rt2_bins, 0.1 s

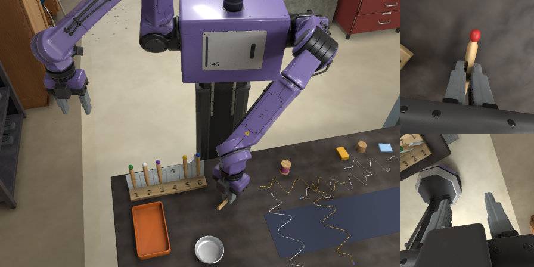R 354 -459 266, -2 3 -100, -9 -100 -3, 52. L 513 -38 35, 0 0 -100, 69 72 0, 12. Base. Camera 1120 -153 999, -67 3 -74, 5 100 0

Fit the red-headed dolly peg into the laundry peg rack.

0 135 142 129 135 132 107 152 127 128 137 124 132 148 255 128 128 128
